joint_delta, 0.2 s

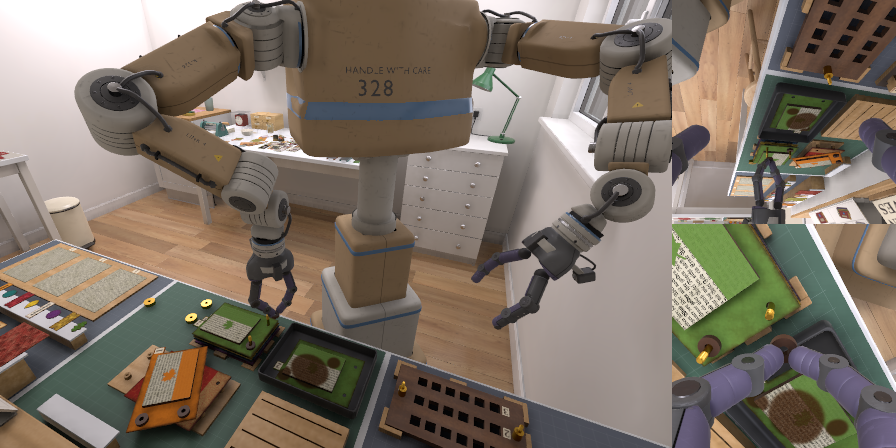R joints 62 52 -108 118 -60 -34 44, 223 -314 86, 0 -1 -100, -26 96 -1, 2, tips 0 -8 146, 0 11 146. L joints 88 9 -127 67 -27 37 -38, 413 35 196, -21 -53 -82, 93 -38 0, 95, tips 0 56 146, 0 -55 147. Torso joints 670. Base. Camera 735 -343 560, -84 26 -48, 29 96 1

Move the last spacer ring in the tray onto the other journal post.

R492530496513514494476498t500504498i500493498 L500500500500500500500501t500500500i500500500 B500500500
